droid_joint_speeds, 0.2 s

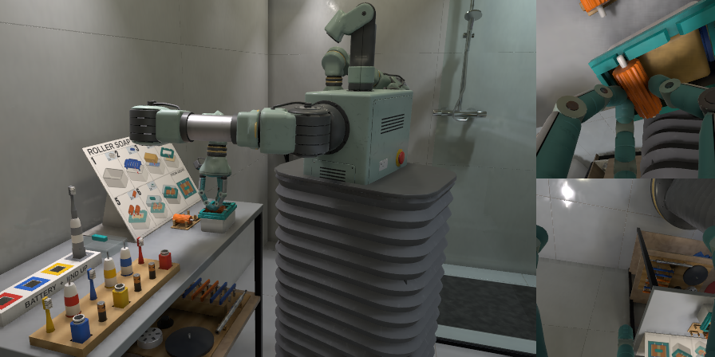R joints 115 76 -79 133 -117 143 97, 289 -349 273, 0 0 -100, 0 100 0, 142, tips 0 -82 147, 71 41 147, -71 41 147. L joints 92 32 -98 118 -128 114 -17, 406 152 81, -5 17 -98, 41 -89 -18, 14, tips 0 32 146, 7 -4 146, -5 -4 147. Torso joints 341. Base. Camera -430 970 475, 59 -77 -26, -79 -61 0

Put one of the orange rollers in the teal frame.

[0.00, 0.00, 0.00, 0.00, 0.00, 0.00, 0.00, 0.00, 0.000, 0.000, 0.000, 0.000, 0.000, 0.000, 0.000, 0.000, 0.000, 0.00, 0.00, 0.00, -0.01, 0.00, 0.01, 0.03, 0.90, 0.000, 0.036, 0.010, 0.045, -0.020, 0.025, -0.050, -0.030, 0.030, 0.000, 0.000, 0.000, 0.00]
